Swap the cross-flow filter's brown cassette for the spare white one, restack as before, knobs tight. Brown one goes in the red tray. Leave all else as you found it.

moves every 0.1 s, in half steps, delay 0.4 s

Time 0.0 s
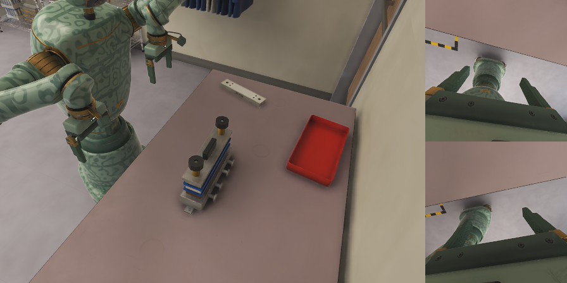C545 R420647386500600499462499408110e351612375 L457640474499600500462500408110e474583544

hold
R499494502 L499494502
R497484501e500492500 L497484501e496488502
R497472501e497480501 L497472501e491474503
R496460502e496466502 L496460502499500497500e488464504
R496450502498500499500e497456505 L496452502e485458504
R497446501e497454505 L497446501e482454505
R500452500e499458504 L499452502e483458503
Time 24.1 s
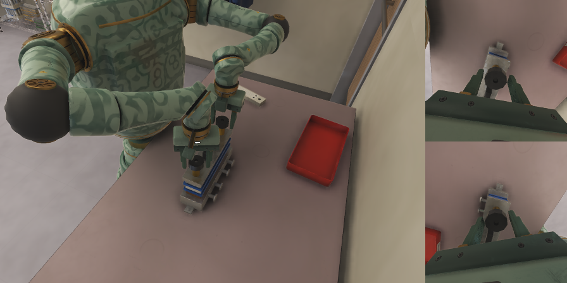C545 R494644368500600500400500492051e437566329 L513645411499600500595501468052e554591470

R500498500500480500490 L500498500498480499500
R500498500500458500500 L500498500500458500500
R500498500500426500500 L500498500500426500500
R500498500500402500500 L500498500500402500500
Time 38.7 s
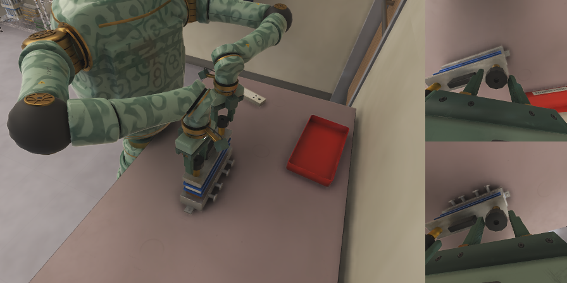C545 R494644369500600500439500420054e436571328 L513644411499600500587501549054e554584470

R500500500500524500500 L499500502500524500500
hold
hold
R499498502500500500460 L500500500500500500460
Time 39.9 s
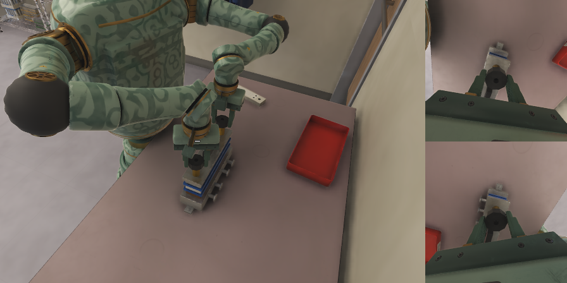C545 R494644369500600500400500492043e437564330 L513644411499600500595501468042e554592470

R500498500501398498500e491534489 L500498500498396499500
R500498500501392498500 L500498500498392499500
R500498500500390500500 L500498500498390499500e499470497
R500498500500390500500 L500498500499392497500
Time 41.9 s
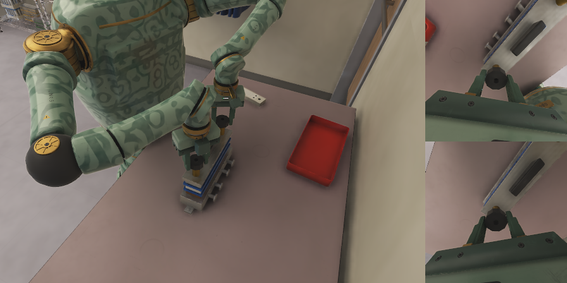C545 R494643369500600500584500555043e434592326 L513643411499600499401499483042e548558466

R499498502500392500500 L497496501500392500500
R499498502500392500500 L497496501498392499500
R497498501501392498500e499538512 L500496500498392499500
R497496501499390497500 L500496500500392500500
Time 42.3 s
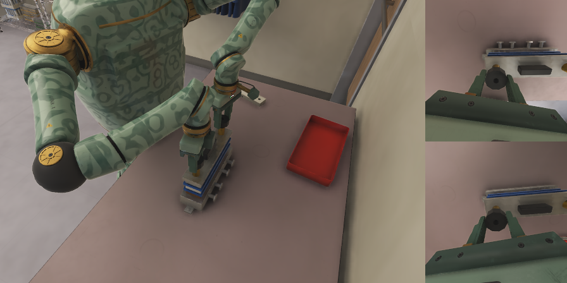C545 R494642369500600501516499599043e434598327 L513643410499600499446499416042e543549463

R497496501498408499500 L500496500500408500500
R498498499500436500500 L497496501500434500500
R500498500500464500500 L497496501500464500500
hold
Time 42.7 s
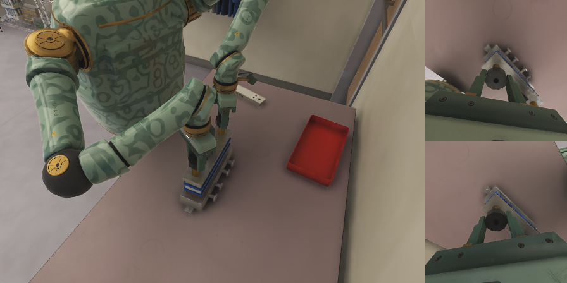C545 R494642369501600501431500572043e434607330 L513642410499600499535500406042e533538460

L500500500500498500500
R498500499500500500500
hold
hold
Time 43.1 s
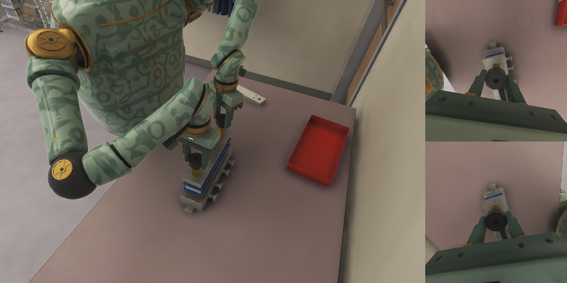C545 R494642369501600501411500546043e435609331 L512642410499600499563500423042e529535458

R498492499499504502500 L499488502500504500500
R498478499499508502500 L499474502500508500500
R498458499500514500500 L499454502500514500500
R499442497500520500500 L499436502500520500500
R502452487500522500500 L508448513500522500500
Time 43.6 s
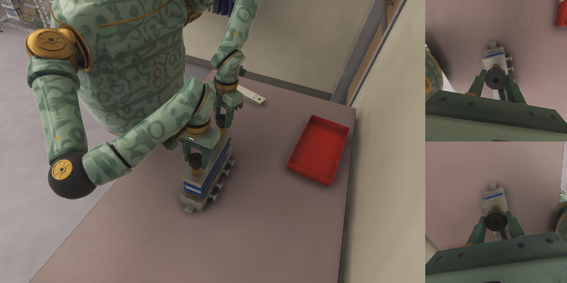C545 R494642369501600501411500546043e435609331 L512642410499600499563500423042e529535458

R507478468500524500500 L522482528500522500500
R512506447500526500500 L539516542500526500500
R517526426500530500500 L552540555500530500500
R518538418500532500500e477538501 L558550564500532500500
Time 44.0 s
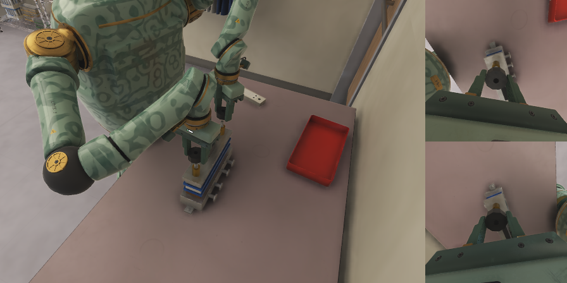C545 R494634368500600501416500555043e436600329 L512633410499600499555500417042e530531464

R518544415498534499500 L560554568501532498500e561558566
R515550418498534499500 L562554569501532498500e567584583
R515556425498534499500 L563556568500532500500e563600599
R513562439498534499500 L563554568500532500500e548608603
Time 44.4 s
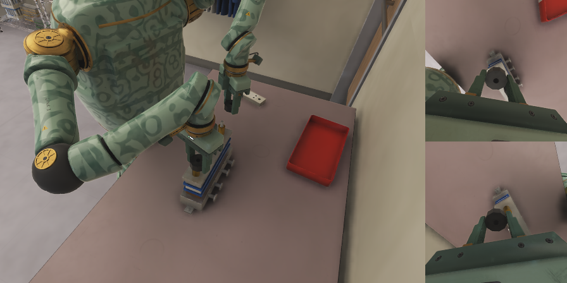C545 R496634357500600501429499570043e432599327 L520635419499600499538499407042e538534474

R511568449498534499500 L561554566501532498500e532608602
R508574460498534499500e499522509 L558558564501532498500e514602595
R504582469498534499500e501544520 L557564561498534499500e501598586
R504588481498534499500 L550574551498534499500e494584561
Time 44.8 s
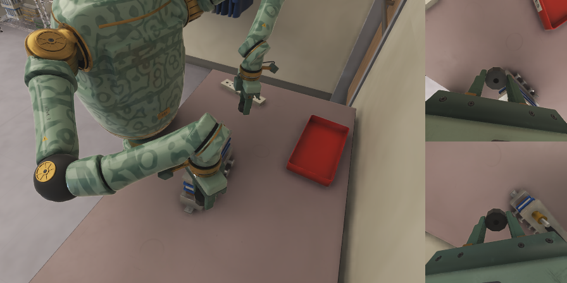C545 R500645339501600502450499586043e430608329 L534647434499600499514499401042e552552492

R501596491500534500500 L539586542501536498500
R501590496498530499500 L525588527501534498500
R500578500498526499500 L511582512498528499500
R499554502498518499500 L505562503498520499500
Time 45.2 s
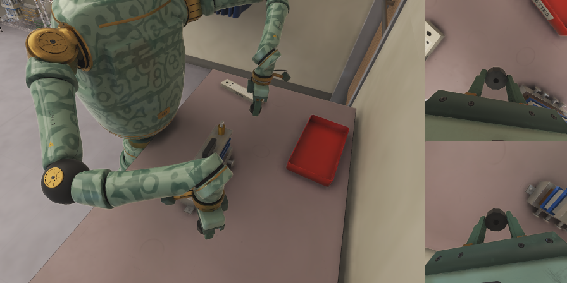C545 R502661330501600501473499596043e429616332 L548660448499600499489499401042e556574513

R499532502 L500538500
R499514502500502500500 L498518499
R499506502
hold
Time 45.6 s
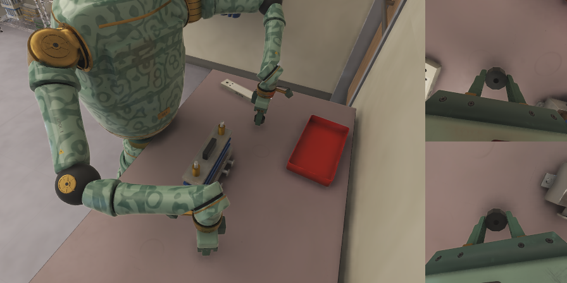C545 R502682328501600501498499600043e429627338 L554681456500600500463500407042e555588516

hold
R500502500500500500519 L498500499500502500519
hold
hold
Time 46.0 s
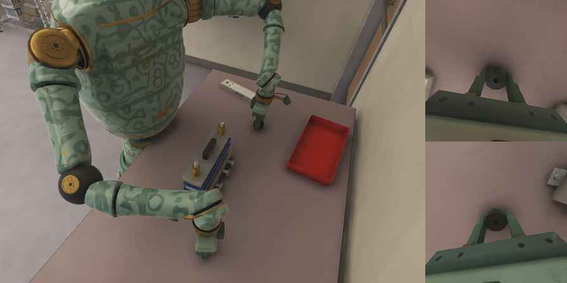C545 R502685328501600501500499600043e430627339 L554685455500600500461500408042e556589515

hold
R499496502 L499496502
R499484502500504500500 L500482500500504500500
R499466502500512500500 L500464500500510500500
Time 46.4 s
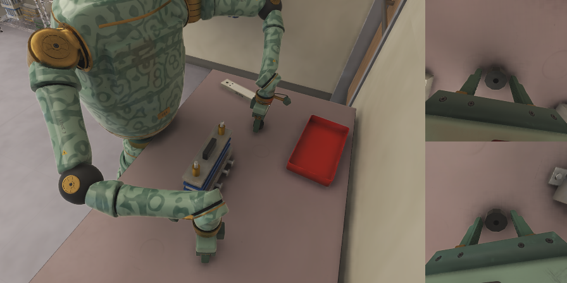C545 R502685328501600501500499600062e430627339 L554685455500600500460500408061e556589515

R499442502500522500500 L497438498500516500500
R498422506500528500500 L492416494500524500500
R497414515500532500500 L481404485500530500500
R495416525502534501500 L471406472502532501482e502452489
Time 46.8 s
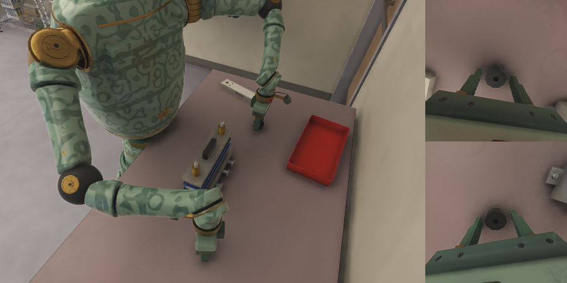C545 R502683329501600501503499600062e430627339 L554683455500600500458500409061e556589516

R491422538502536501500 L457416456502534501500e508452467
R489428551502536501482 L448430445502532501500e511456445
R487434561502534501500 L443440439501530498500
R485438570502534501500 L438446435500530500500
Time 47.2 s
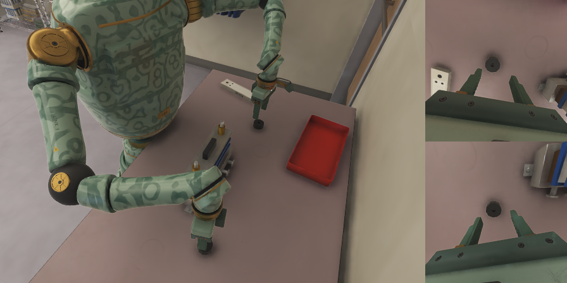C545 R502666331501600500525499597062e429621334 L551664453500600499442499419061e555581519

R483440578502536501500 L436448434500530500500
R483442581502536501500 L437450432500528500500
R483442581502534501500 L437450432502528501500
R484446576502534501500 L437450432501530503500
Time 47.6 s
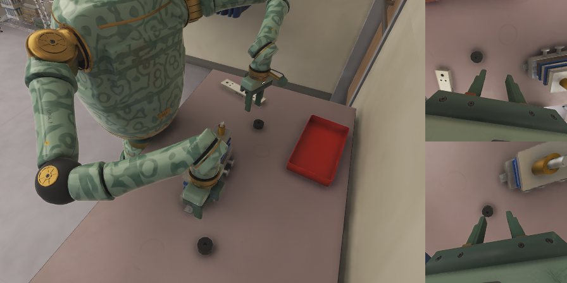C545 R499651342501600501549499587044e428611329 L540649440500600499424500435043e556571508

R486460566502532501500 L436450434499530502500
R489478551502526501500 L441460437498528499500
R493500532502520501500 L452486450500528500500
R497516515502514501500 L465514463499528502500
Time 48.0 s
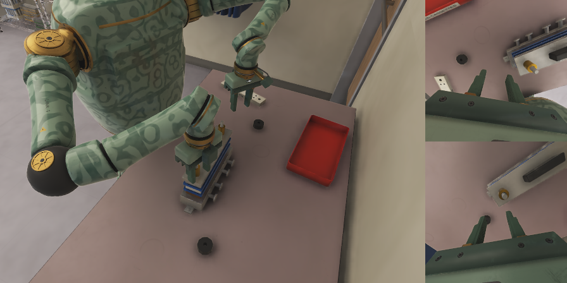C545 R496638359501600500570499571044e431600327 L526638425500600500411500454043e556563490

R500514507502508501500 L480528479499522502500
L494528491499512502500
L498516499
L499506502498502499500
